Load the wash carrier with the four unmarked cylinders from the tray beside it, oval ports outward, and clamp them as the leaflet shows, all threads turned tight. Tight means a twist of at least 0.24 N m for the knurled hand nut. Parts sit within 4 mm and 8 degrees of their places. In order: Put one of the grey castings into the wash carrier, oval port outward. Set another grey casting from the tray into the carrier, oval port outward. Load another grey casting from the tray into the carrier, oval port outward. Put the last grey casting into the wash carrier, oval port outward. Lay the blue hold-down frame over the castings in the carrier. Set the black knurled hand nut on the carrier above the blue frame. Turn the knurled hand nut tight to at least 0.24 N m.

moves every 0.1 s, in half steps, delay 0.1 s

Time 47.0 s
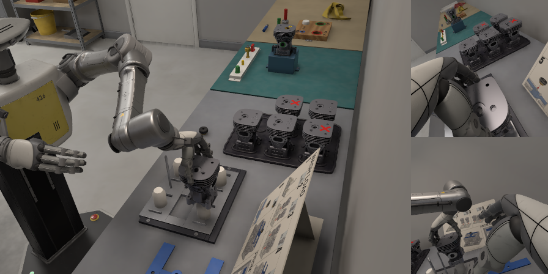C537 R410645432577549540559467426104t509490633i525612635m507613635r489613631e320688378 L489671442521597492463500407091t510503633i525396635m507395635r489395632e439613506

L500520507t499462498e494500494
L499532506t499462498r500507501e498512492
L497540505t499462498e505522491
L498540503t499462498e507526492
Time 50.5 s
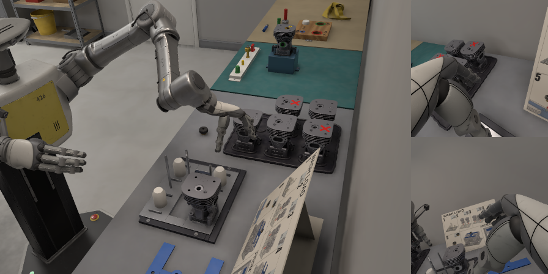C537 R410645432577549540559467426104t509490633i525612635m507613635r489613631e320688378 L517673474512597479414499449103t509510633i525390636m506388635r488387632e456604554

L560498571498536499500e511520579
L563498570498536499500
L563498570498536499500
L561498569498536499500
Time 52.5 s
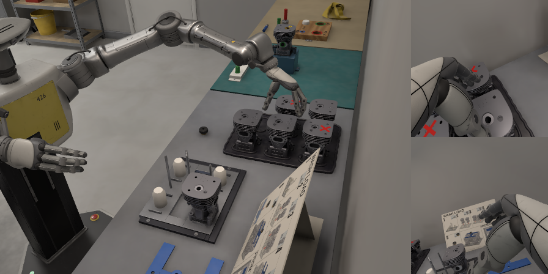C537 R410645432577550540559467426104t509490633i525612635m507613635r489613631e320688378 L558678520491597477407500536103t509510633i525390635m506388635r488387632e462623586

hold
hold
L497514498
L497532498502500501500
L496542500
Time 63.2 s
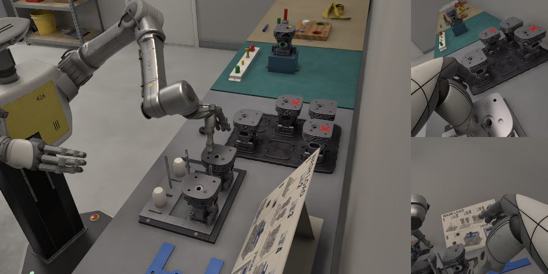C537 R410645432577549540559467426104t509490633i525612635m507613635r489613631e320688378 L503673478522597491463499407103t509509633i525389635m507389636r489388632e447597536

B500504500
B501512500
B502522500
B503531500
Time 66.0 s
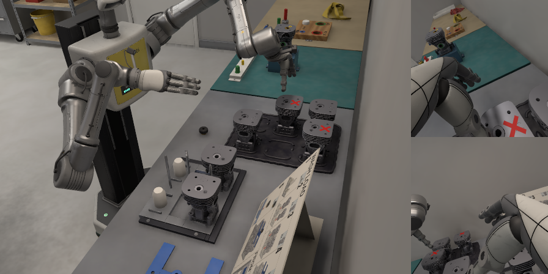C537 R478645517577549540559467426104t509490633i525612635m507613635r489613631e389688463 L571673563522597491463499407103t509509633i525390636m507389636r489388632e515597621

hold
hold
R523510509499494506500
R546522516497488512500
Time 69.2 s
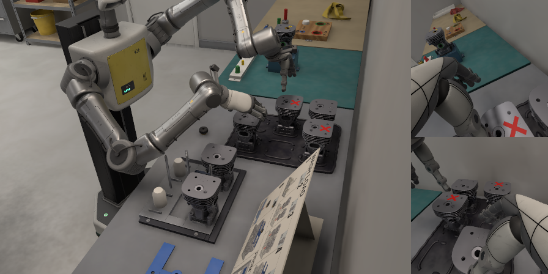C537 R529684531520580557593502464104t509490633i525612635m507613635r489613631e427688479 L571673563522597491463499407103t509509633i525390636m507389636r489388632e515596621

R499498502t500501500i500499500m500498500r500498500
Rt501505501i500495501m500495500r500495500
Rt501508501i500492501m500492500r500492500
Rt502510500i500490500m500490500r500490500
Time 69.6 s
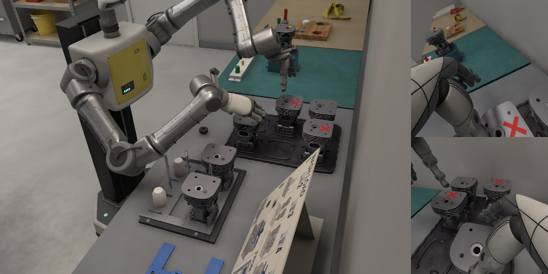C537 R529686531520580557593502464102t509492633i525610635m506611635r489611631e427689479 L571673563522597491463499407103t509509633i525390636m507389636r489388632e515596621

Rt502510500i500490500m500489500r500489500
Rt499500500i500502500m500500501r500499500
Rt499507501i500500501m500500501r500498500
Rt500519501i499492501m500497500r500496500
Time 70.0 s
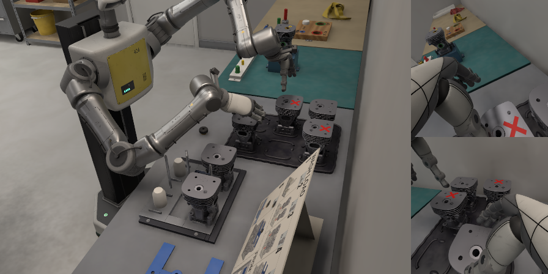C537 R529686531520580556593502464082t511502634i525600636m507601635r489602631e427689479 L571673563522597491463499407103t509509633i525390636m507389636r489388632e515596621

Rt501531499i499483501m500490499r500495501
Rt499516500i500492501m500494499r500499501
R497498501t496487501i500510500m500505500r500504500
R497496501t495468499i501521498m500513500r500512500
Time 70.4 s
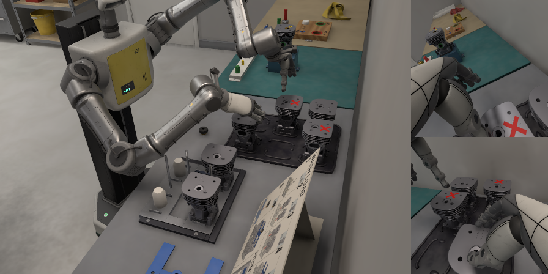C537 R529685531520580557593502464052t514526635i524589637m507598635r489600632e427689479 L571673563522597491463499407103t509509633i525390636m507389636r489388632e515596621

Rt496472498m500513500
R499496502t497478496i500511498r500508500
Rt499491498r500502499
R499494502
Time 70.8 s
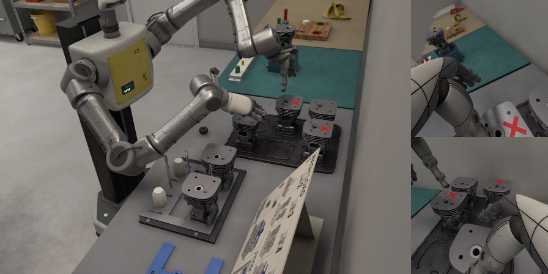C537 R529685531520580557593502464102t509493634i525610635m507612635r488612632e427689479 L571673563522597491463499407103t509509633i525390636m507389636r489388632e515596621

R497494501
R497482501t500501500
R497470501
R499468502
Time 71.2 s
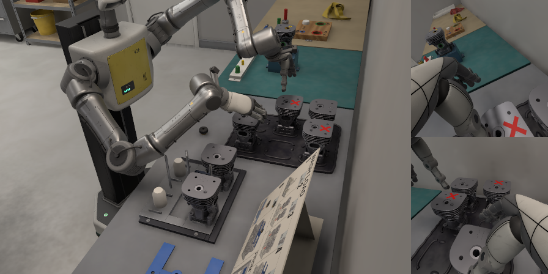C537 R529683531520580557593502464104t509489633i524613635m507613635r488613631e427688479 L571673563522597491463499407103t509509633i525390636m507389636r489388632e515596621

R498472503
R499482502
hold
R497498501
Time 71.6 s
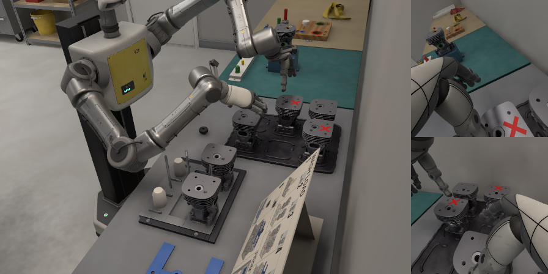C537 R529678531520580556593502464104t509490633i524613635m507613635r488613631e429684478 L571673563522597491463499407103t509509633i525390636m507389636r489388632e515596621

hold
hold
hold
R498514503500502500500
R495532504501504498500
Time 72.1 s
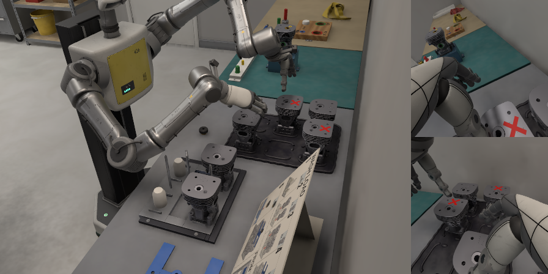C537 R529678531520580556593502464104t509490633i524613635m507613635r488613631e429684478 L571673563522597491463499407103t509509633i525390636m507389636r489388632e515596621

R495542504
R496542502498502499500e490532508
R500536500
R503528499t501505501i500496501m500498500r500497500
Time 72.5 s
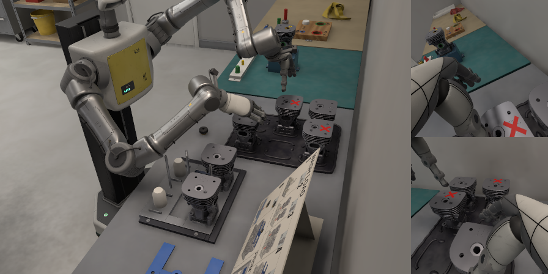C537 R528687531522580556592501462104t509490633i524613635m507613635r488613631e426689479 L571673563522597491463499407103t509509633i525390636m507389636r489388632e515596621

R502518501t501509501i500493501m500495500r500494500
R500508500t502511501i500490501m500491500r500491500
Rt500501500i500490500m500490500r500490500
R500502500i500502500m500489500r500494500
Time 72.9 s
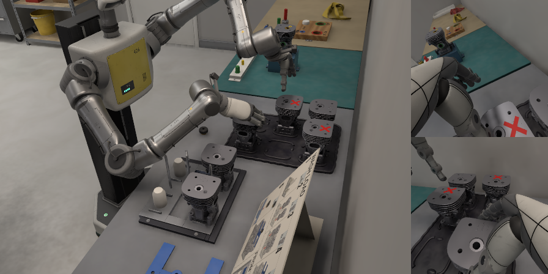C537 R529691531522580556592501462094t510496633i525605636m507606635r489606631e425692479 L571673563522597491463499407103t509509633i525390636m507389636r489388632e515597621

Rt501509501i500498500m500499500r500498501
Rt502528501i500491501m499498500r500497501
Rt503541499i499481501m499493500r500495501
Rt503543498i499479501m499489500
Rt502541498
Rt502541498m500489500
R500496500t502541498
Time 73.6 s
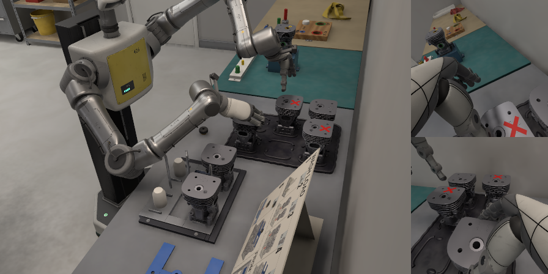C537 R529691531522580556592501462091t510497633i525604635m507605635r489605631e425692479 L571673563522597491463499407103t509509633i525390636m507389636r489388632e515597621

R500490500t502541498
R502482501t502541498
R502474501t502541498
R499468502t502541498
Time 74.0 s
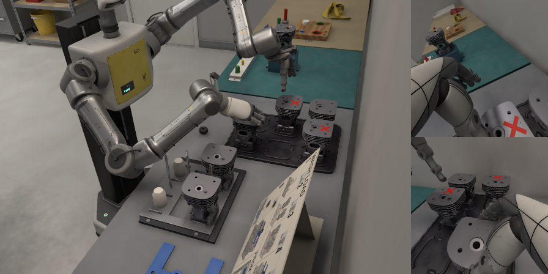C537 R529690531522580556592502462091t510497634i525604635m507605635r488605631e425691479 L571673563522597491463499407103t509509633i525390636m507389636r489388632e515597621

R497468501t502541498
R497476501t502541498
Rt502541498
Rt502541498
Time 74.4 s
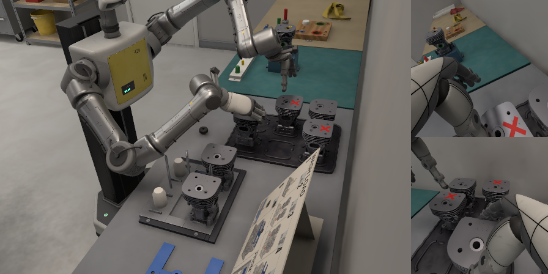C537 R529685531522580556592501462091t510497634i525604635m507605635r488605631e427688478 L571673563522597491463499407103t509509633i525390636m507389636r489388632e515596621

Rt502541498
R497492501t502541498 L499498502500502500500t500501500i500498500m500499500r500499500
R493470500500506500500t501541498 L504498498498510499500
R485446498500514500500t501541498e508476495 L511498493495518497500
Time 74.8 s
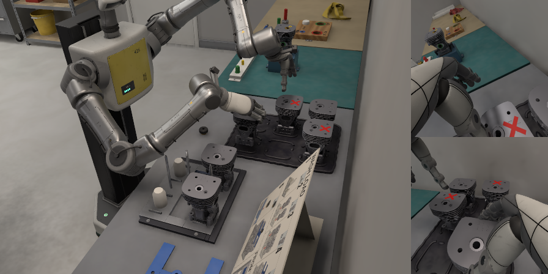C537 R529684531522580556592502461091t510497634i525604635m507605635r488605631e427688478 L572673563522597490462499407103t509510633i525389635m507388636r489388632e515596621

R467424489500522500500t501541498 L514498492495522497500
R447416480500528500500t501541498 L514498492494524499500
R430420469500532500500t501541498 L516496489492526498500
R417432464500534500500t501541498e465456465 L517496487493528496500
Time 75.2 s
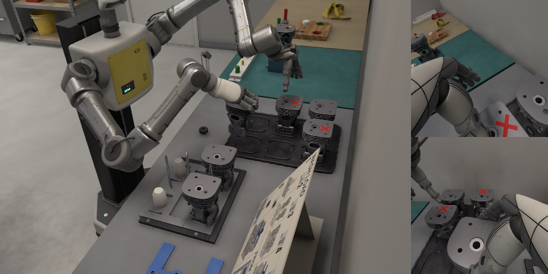C537 R521669528532580551584501445091t510497634i525604635m507605635r488605631e426680475 L575673560521596483447496415103t509510633i525388635m507388636r489387632e517596625

R412444461499534502500t501541498e460464466 L520496486491532495500
R408452459499534502500t501541498e456466469 L521498485490534497500
R405460459499532502500t501540498e444462464 L523498486490534497500
R402466457499532502500t501540498e426436460 L523500486490536497500
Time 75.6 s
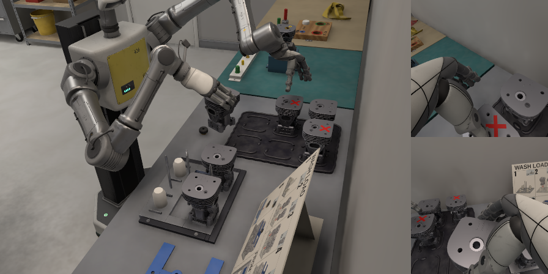C537 R503658518545579541567501426091t510497634i525604635m507605635r488605631e417672467 L580673556518595473428494430103t509510633i525388635m507388636r489387632e519597631

R403468456499530502500t501540498e401412455 L523498486490536497500
R401470455499530502500t501540498e391400460 L523496486489536496500
R401472452499532502500t501540498e389410475 L524500487489536496500
R404470450501532503500t501540498e393424487 L524498487489534496500
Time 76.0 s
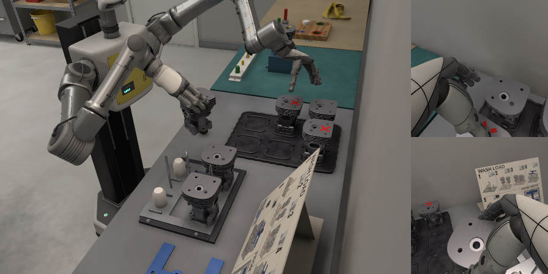C537 R483653508554579530548501412091t510497634i525604635m507605635r488605631e397655459 L585673552511592463412492452103t509510633i525388635m507388636r489387632e522600638

R411472442501534503500t501540498e393432496 L524498487489534496500
R416476433501536503500t500540498i499478502e387436505 L524502487490536497500
R426478425499536502500t500540498e396452510 L525502485490536497500
R436482417499536502500t500540498 L525502485490534497500
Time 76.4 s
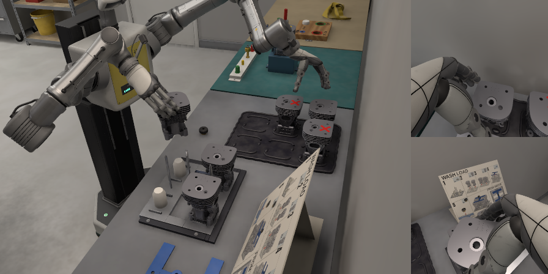C537 R467648497559579518527502404091t510497634i525604635m507605635r488605631e373640457 L589673549504590457404492474103t509510633i525388635m507388636r489387632e525605644

R452488408499534502500t500540498 L525502485489534496500
R468492402499534502500t500540498i499478501 L524504487489536496500
R477496398499534502500t500540498 L523506488490536497500
R483504401499534502500t500540498 L523506488490534497500
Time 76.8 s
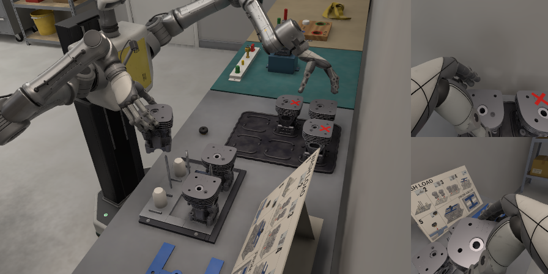C537 R456646474561579501499502400091t510497634i525604636m507605635r488605631e356635460 L595674544492587451400494504103t509510633i525388635m507388636r489387632e528610647

R486532419499534502500t500540498 L522506487489534496500e512532491
R489562440497534501500t500540498 L520510491490532497500
R493584468498530499500t500540498 L514512497492526498500
R498592492500524500500t500540498 L507512500492520498500
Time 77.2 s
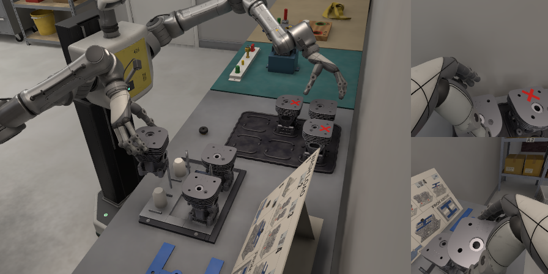C537 R454654458559580488478502402091t510497634i525604636m507605635r488605631e352637461 L599676541483584449404496526103t509510633i525388635m507388636r489387632e531617646

R499574506499518502500t500540498 L503508502495512497500
R499548506499512502500t500540498 L500502504498504499500
R497522505t500540498
R497504505500502500500t499540498
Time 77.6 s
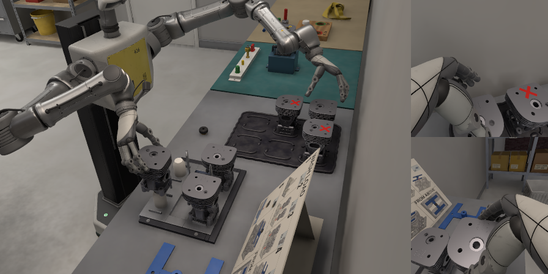C537 R454671456557580480464502407091t510497634i525604636m507605635r488605631e356643459 L600678541479583448407498536103t509510633i525388635m507388636r489387632e532622647

R498496503t499540498
Rt499540498
Rt499540498m501489500r501494501 L498502503
R500496504t499540498 L499516506
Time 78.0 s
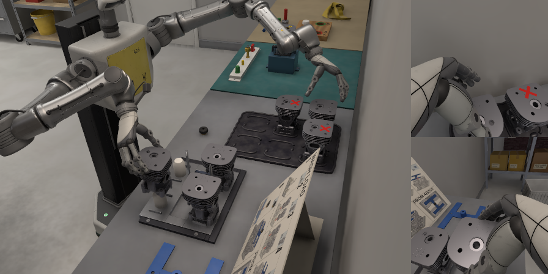C537 R454671456557580479464502407091t510497634i525604636m507605635r488605631e356644459 L600678541479583448407498536103t509510633i525388635m507388636r489387632e532622647

R501500505499502502500t499540497 L498530508
R501516505t499540498 L499540506
R500530504t499540498r500494500 L500542504e505520487
R498538503t499540498m500488500 L499538502
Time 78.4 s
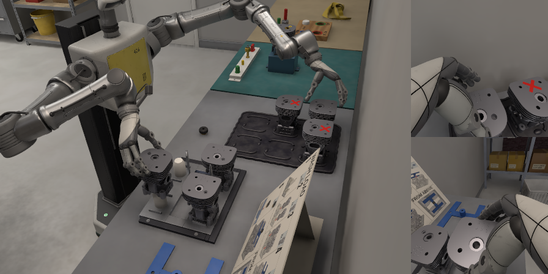C537 R454673456556580479463501407091t510498634i525604636m507605635r489605631e358645458 L600684541479583448407498536103t509510633i525388635m507388636r489387632e533624647

R496538502t499540498 L499528502t500499501i500504501m500501500r500501500
R496536502t499540498 L499516502t501495501i500508501m500505500r500505500
R498528503t499540498r500493501 Lt501494501i500511501m500508500r500508500
R498522503t499540498 L498502503t500501500i500511500m500510500r500510500
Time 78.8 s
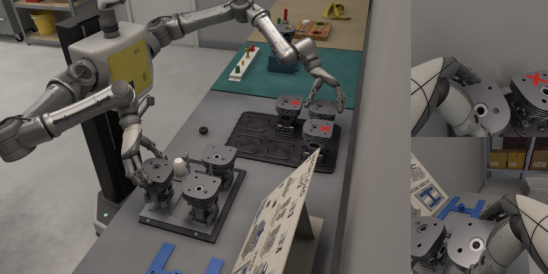C537 R454684456556580479463501407091t510498634i525604636m507605635r489605631e357649458 L600691541479583448407498536100t509509633i525394636m506391636r489390632e534627646

R498518503t499540498 Li500499500m500511500r500511500
R498518503t499540498r500494501 Lt500492502i499502501m500499500r500505500
R498514503t499540498 Lt501473503i499508501m500501500r500501500
R498506503t499540498 Lt502458502i499519501m500504500r500502500
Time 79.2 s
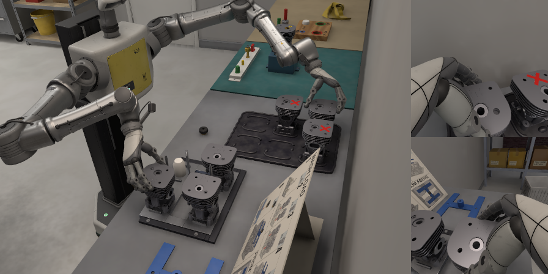C537 R454689456556580479463501407091t510498634i525604636m507605635r489605631e357651458 L600691541479583448407498536096t509510633i525397636m507397636r489398631e534627646

Rt499540498 Lt502458501i499521501m500509500r500505500
Rt499540498 Lt501463500i499524501m500512500r500507501
Rt499540498 Lt501463500r500508501
Rt499540498 L499496502t501463500
Rt499540498 L499490502t501463500r500507501
Rt499540498 L499482502t501463500
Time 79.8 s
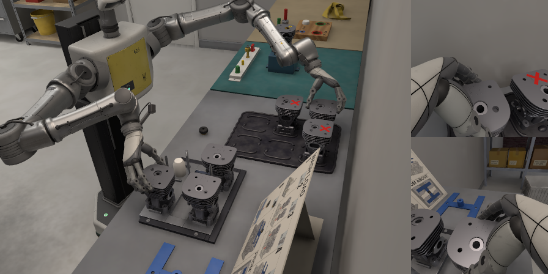C537 R454689456556580479463501407091t510498634i525604636m507605635r489606631e357652458 L600691541479583448407498536091t510503634i525396636m507395636r489396631e534627646

Rt499540498 L498474503t501463500
Rt499540498 L496468502t500463500
Rt499540498 L496466502t500463500
Rt499540498 L496476502t500463500
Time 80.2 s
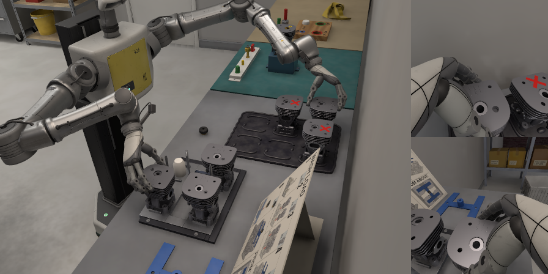C537 R454689456556580479463501407091t510498634i525604636m507605635r489606631e357652458 L600688541479583448407498536091t510503634i525396636m507395636r489395631e534626646

Rt499540498 Lt500463500
Rt499540498 Lt500463500
Rt499539498 L498494503t500464500
R499500502t499530500i499483502m500491501r500496500 L498490503t500464500i499525501
Rt499510501i500494501m500497500r500499500 L498468503t500464500
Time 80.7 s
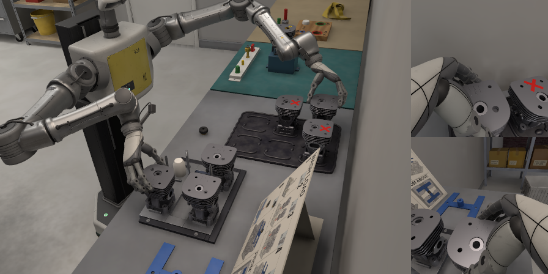C537 R454689456556580479463501407091t510498634i525604636m507605635r489606631e357652458 L600685541479583448407498536091t510503634i525396636m507395636r489395632e533625647

R499498502t500499500i500501500m500501500r500501500 L496442502t500463500
L496414502t500463500e491472495
R499496502t500499500i500501500m500501500r500501500 L496398502t500463500e489466491
R500494504t500499500m500501500r500501500 L495384501t499463500e488464488
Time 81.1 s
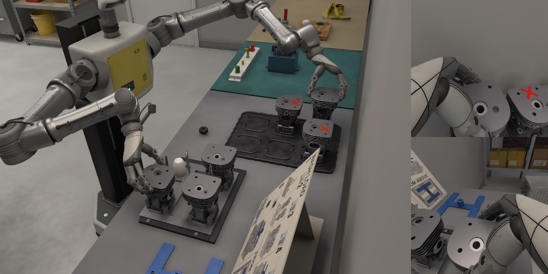C537 R454689456556580479463501407094t510496633i525606636m508606635r489607631e357652458 L600678541479583448407498536091t510504634i525397636m507396636r489396632e532621647

R499490506t500497500i500502500m500503500r500503500 L485390498500504500500t499463500e488468486
R499472506t499495500i500505500m500505500r500505500 L458412484500514500500t499463500e489476487
R501452503500498500500t500503500i499500500m499498500r500497500 L429440471500524500500t499463500e495486490
R506440483499492506500t502510500i500499500m499493500r500492500 L412468464500532500500t499463500e498496492
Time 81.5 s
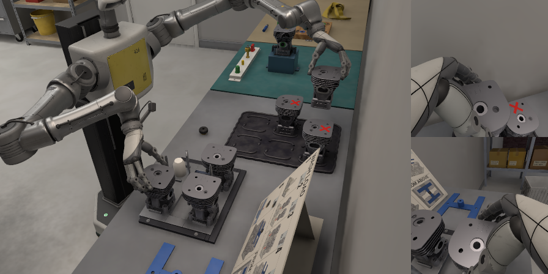C537 R454687457556580479463501407101t509492633i525610635m508610635r489610631e357651458 L596654539476583449408498540091t510504634i525397636m507396636r489396632e529613647

R510442460499486513500t502512500i500499500m499489500r500488500 L405488459500534500500t499463500e502504489
R515460432500480519500t502510500m500489500r500489500 L403498456500534500500t499463500e503508483
R521480410499476521500t501509500m500489500r500489500 L401500455500536500500t499463500e503512479
R522496401499476521500t502510500m500489500r500489500 L401500455500536500500t499463500e503512472
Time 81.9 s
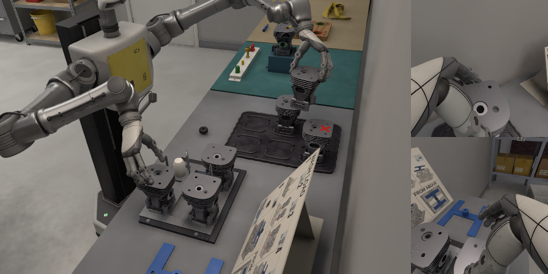C537 R456677451552584482470498405086t511503634i525609635m507602635r489600631e356645459 L579650532467583455418498558091t510504634i525397636m507396636r489396632e529612646

R523504400498476520500t502511500m500489500r500489500 L401500455500536500500t499463500e502514469
R524508402498478520500t502511500m500489500r500490500 L403498456499534502500t499463500r501506500e503516464
R524510402498478520500t500502500i500496501m500500499r500505500 L400498456499534502500t498463500e501516459
R524516405498476520500t500512498i499487501m500498499r500507500 L400498456500536500500t498463500e500518453
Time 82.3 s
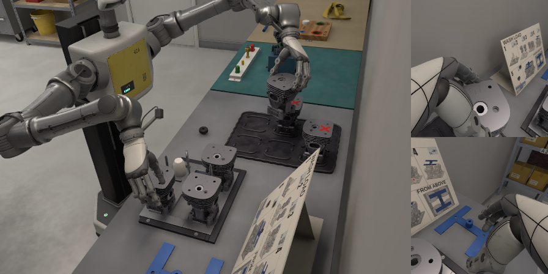C537 R462677427538592492490495401065t513517634i525609635m507586635r489585631e358646458 L555651521455583467438499579091t510504634i525397636m507396636r489396632e529614641

R524522405497476521500t500499500i500497500m500497500r500497500 L402500457498536499500t498464500r500507501e499518451
R525530408497476521500t500502500i500498499m500496500r500495500 L400500456499534502500t498464500e497518442
R524536414497476521500i500498499m500496501 L403500456499534502500t498464500e494520436
R521548422497476521500t500500501i500492500r500496500 L400498456500536500500t498463500e488516430
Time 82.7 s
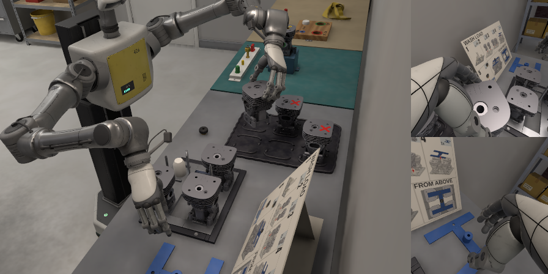C537 R467682406523597498510496401056t514521633i525603636m507583635r489585631e369650457 L534652511449583479461499592091t510504634i525397636m507396636r489396632e529616632

R519560430497476521500i500490500 L399498458500534500500t498463500e487518429
R515572448497478521500i500490500 L398496460499534502500t498463500e483520427
R511576467497480517500i500489500 L399498463499534502500t498463500e479520427
R507566485497486512500i500489500 L398496467498534499500t498463500e475518425
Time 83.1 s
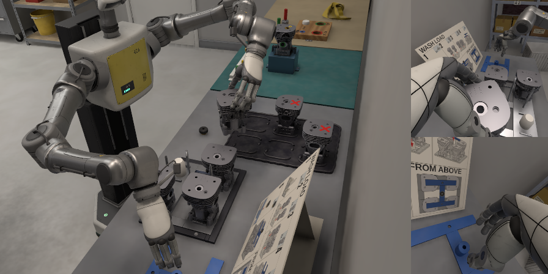C537 R470695391507600501528499404050t514521634i525592635m507581636r489582631e382655457 L512652502445583493486499599091t510504634i525397636m507396636r489396632e526619618

R501548498496492507500t501510498i500496500m500497499 L395496469498534499500t498463500e471518424
R498522503496496502500t502522495i499492499m500494498 L394496474500534500500t498463500e466516428
Rt500499500i500498500m500501500 L393498480500534500500t498463500e464516427
R500498504 L395510484499534502500t498463500e464520432
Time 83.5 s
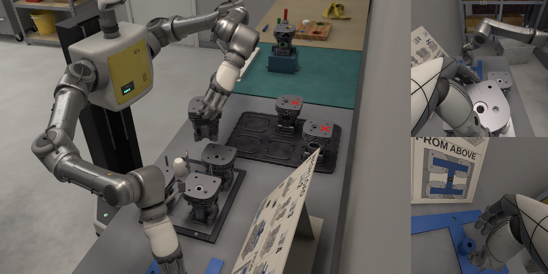C537 R471706388500600500535500406034t515530633i524582635m507578635r489581631e385659457 L490653495445583507512499599091t510504634i525397636m507396636r489396632e520621604

L403530486499530502500t498463500
L426554491500522500500t498464500
L453572497500516500500t498464500
Rt500499500 L477566503t498464500e499544483
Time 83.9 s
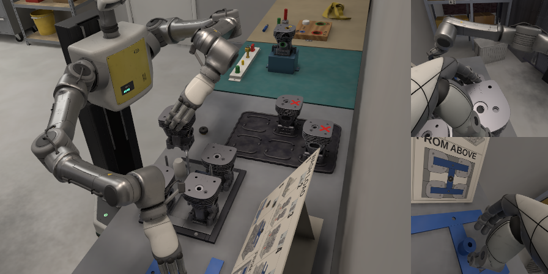C537 R471706388500600500535500406043t514522634i525581635m507581635r489581631e386659457 L470660491448583519533499594091t510504634i525397636m507396636r489396632e514626592

L493548503t498464500e501530491
L500522504t498463500r500506500e499514495
Lt498463500
L498494503498500499500t498463500
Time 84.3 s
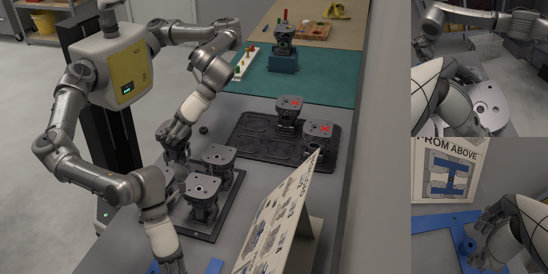C537 R471706388500600500535500406044t514521634i525581635m507581635r489581631e386659457 L467672491448583521537499593091t510504634i525397636m507396636r489396632e515633591

Lt498463500r500507501
Lt498463500
Lt498463500
R500496504 L501494505t497463500r501506500
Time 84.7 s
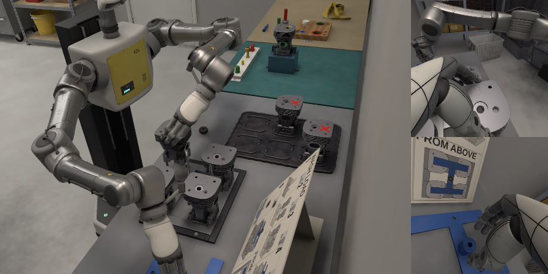C537 R471706388500600500535500406044t514521634i525581635m507581635r489581631e386659457 L467671491449583521537499593091t510504634i525397636m507396636r489396632e515633591

R499494506 Lt497463500
Lt497464500
Lt497464500r500507501
L501494503t497464500
Lt497463500
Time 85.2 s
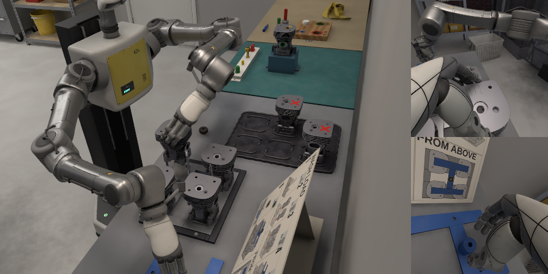C537 R471706389500600500535499406044t514521634i525581635m507581635r489581631e385659457 L467671491449583521537499593091t510504634i525397636m507396636r489396631e515633591

R500508504 L500504504t497463500i499523500r500506500
R498528503 L500522504t497463500
R499542502 L500536504t497463500
R499542502502500501500 L500542504t497463500r500507501
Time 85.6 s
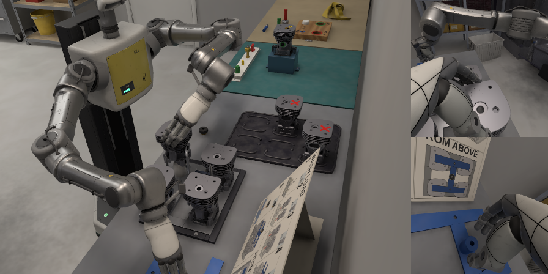C537 R471709389500600500535500406044t514521634i525581635m507581635r489581631e385660457 L467674491449583521537499593091t510504634i525397636m507396636r489396631e515634591

R498530503t501503500i500496500m500496500r500496500 L500540504499500502500t497463500
R498512503t501507500i500493500m500493500r500493500 L500534504t497463500e499526490
R498502503t502510500i500490500m500490500r500490500 L500528504t497464500r500506500e497520489
Rt502511500i500489500m500489500r500490500 L500522504t497463500e497514493
